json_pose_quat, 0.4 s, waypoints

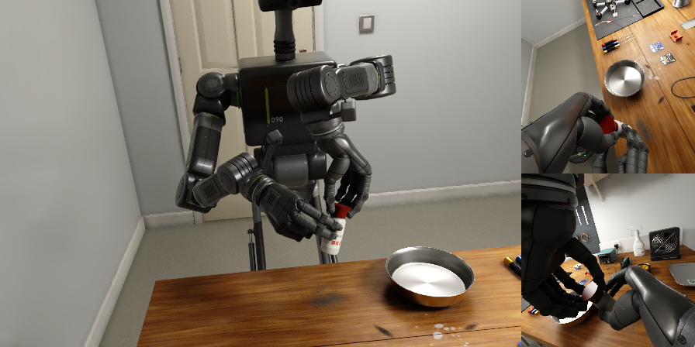R 641 5 121, 18 82 -55, 97 -5 25, 26, tips 14 24 124, 23 65 125, 5 66 125, -10 43 56, -22 42 51. L 633 23 153, 22 -32 -92, 22 -91 37, 23, tips 17 -29 124, 22 -66 126, 4 -69 125, -13 -63 122, -28 -64 109. Camera 1306 -130 518, -92 2 -39, 5 100 -8
{"right": {"position": [0.641, 0.005, 0.121], "rotation": [0.240, -0.594, -0.647, -0.412], "gripper": 0.026, "thumb": [0.014, 0.024, 0.124], "index": [0.023, 0.065, 0.125], "middle": [0.005, 0.066, 0.125], "ring": [-0.010, 0.043, 0.056], "little": [-0.022, 0.042, 0.051]}, "left": {"position": [0.633, 0.023, 0.153], "rotation": [0.177, 0.972, 0.127, 0.090], "gripper": 0.023, "thumb": [0.017, -0.029, 0.124], "index": [0.022, -0.066, 0.126], "middle": [0.004, -0.069, 0.125], "ring": [-0.013, -0.063, 0.122], "little": [-0.028, -0.064, 0.109]}}

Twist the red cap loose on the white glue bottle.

{"right": {"position": [0.642, 0.005, 0.121], "rotation": [0.241, -0.596, -0.646, -0.411], "gripper": 0.011, "thumb": [0.023, 0.060, 0.110], "index": [0.022, 0.049, 0.119], "middle": [0.005, 0.051, 0.119], "ring": [-0.010, 0.043, 0.055]}, "left": {"position": [0.633, 0.024, 0.154], "rotation": [0.177, 0.973, 0.120, 0.092], "gripper": 0.028, "thumb": [0.016, -0.026, 0.125], "index": [0.023, -0.069, 0.126], "middle": [0.004, -0.072, 0.125], "ring": [-0.013, -0.066, 0.122], "little": [-0.028, -0.067, 0.109]}}
